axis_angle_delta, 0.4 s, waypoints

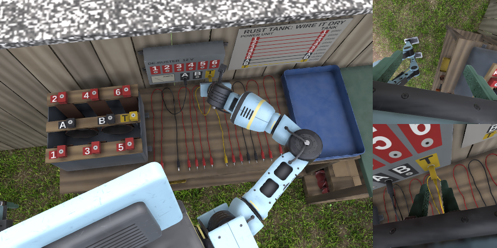R 555 -490 976, 55 -24 -80, -43 -90 -2, 22. L 356 317 1101, 0 -1 -100, 93 -36 0, 110. Base. Camera 123 -150 2075, 28 -15 -95, -45 -89 1

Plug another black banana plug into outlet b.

right position: -3.9 0.3 2.4; rotation: 0.24 0.22 -0.94 26.7
left position: 0.0 0.0 0.0
base: 0.0 0.0 0.0
